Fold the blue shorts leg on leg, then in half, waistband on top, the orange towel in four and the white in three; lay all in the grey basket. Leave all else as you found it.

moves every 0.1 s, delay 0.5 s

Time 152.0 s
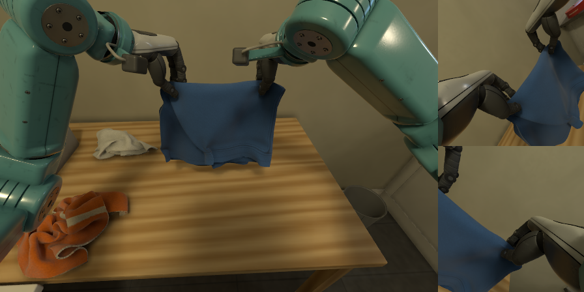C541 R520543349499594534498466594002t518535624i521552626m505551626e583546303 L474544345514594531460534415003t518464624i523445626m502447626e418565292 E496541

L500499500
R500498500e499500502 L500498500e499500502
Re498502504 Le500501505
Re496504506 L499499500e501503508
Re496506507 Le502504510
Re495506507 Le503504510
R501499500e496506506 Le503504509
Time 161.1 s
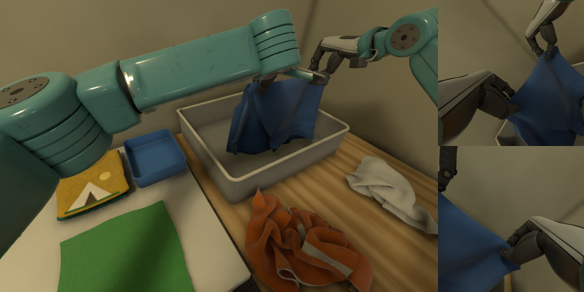C541 R566553384486591540468458585001t520535624i521553626m505550625e608554288 L525553363505591542489542410003t515464624i523446626m502447626e452532294 E494541

R498524503501500501500 L497524503
R495524508503501501500 L495524508502501500500
R493523514503502501500 L492524514503502500500
R491522518503502501500 L489523517502502499500e493511501
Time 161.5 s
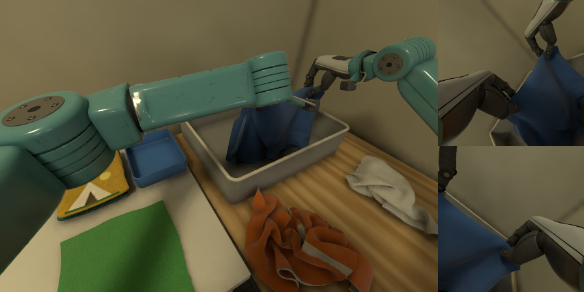C541 R566564384486591540469458585001t520535624i521553626m505550625e609559285 L525564363505591542489542410003t515464624i523446625m502447626e451538295 E494541

R491518517503502501500 L489518517502501499500e494508500
R492514514503501501500 L491514515502501499500e495507500
R496507508502501501500 L495507508502501500500
R499503503 L498502503i496519491
